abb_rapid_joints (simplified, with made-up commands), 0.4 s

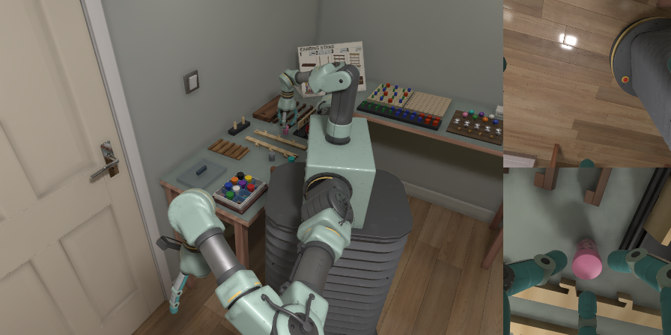R joints 56 102 -81 75 -99 82 -16, 219 -733 60, 0 1 -100, -80 60 0, 42, tips 0 -29 147, 25 15 147, -25 15 147. L joints 133 82 -105 126 -121 138 -75, 307 401 266, 0 0 -100, 35 -94 0, 142, tips 0 82 147, 71 -41 147, -71 -41 147. Torso joints 335. Base. Camera 107 863 966, 15 -79 -60, -99 -17 -2
T_ROB_R: MoveAbsJ [56.2,102.4,-80.7,74.8,-99.2,81.7,-15.8], v10, fine, tool0;
T_ROB_R: g_MoveTo 41.6;
T_ROB_R: Set_thumb [0.0,-28.6,146.5];
T_ROB_R: Set_index [24.9,14.7,146.5];
T_ROB_R: Set_middle [-24.8,14.7,146.9];
T_ROB_L: MoveAbsJ [132.5,81.8,-105.5,126.0,-121.0,137.6,-75.3], v10, fine, tool0;
T_ROB_L: g_MoveTo 142.1;
T_ROB_L: Set_thumb [0.0,82.0,146.6];
T_ROB_L: Set_index [71.1,-41.0,146.5];
T_ROB_L: Set_middle [-71.1,-41.1,146.5];
Set_torso [334.7];
Set_base [0.0,0.0,0.0];

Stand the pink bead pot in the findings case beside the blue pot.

T_ROB_R: MoveAbsJ [56.0,101.7,-82.8,75.3,-98.5,78.3,-13.7], v30, fine, tool0;
T_ROB_R: Set_thumb [0.0,-28.7,146.5];
T_ROB_R: Set_index [24.4,15.1,146.5];
T_ROB_R: Set_middle [-24.6,14.8,147.0];
Set_base [0.1,0.0,0.0];
